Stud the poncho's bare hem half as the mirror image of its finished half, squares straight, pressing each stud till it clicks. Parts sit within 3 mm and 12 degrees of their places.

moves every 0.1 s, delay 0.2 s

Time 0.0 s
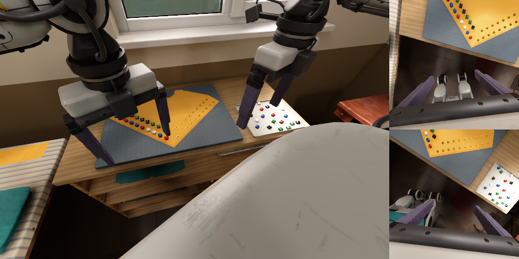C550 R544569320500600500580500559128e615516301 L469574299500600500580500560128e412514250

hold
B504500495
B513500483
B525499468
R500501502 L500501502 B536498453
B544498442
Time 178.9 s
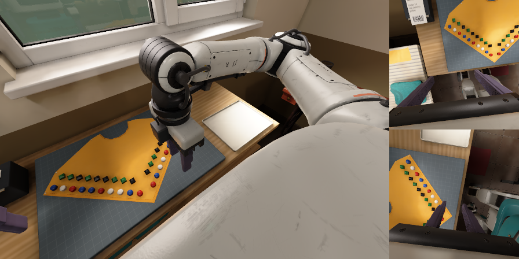C550 R492593300500600500560500420050e554539339 L414575249500600500580500560128e378525185

hold
hold
hold
hold
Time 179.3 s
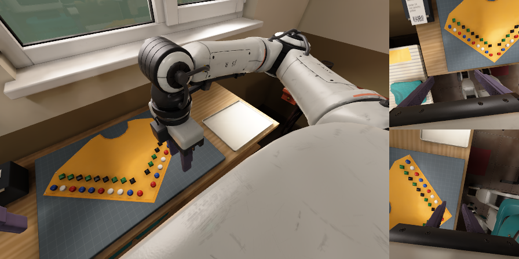C550 R492593300500600500560500420050e554539339 L414575249500600500580500560128e378525185

hold
hold
hold
hold
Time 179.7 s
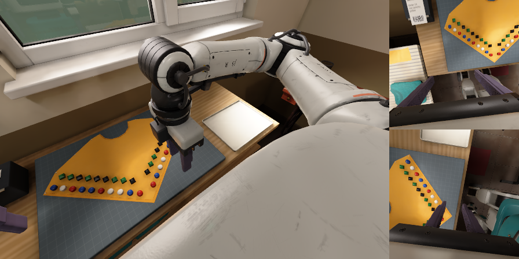C550 R492593300500600500560500420050e554539339 L414575249500600500580500560128e378525185

done
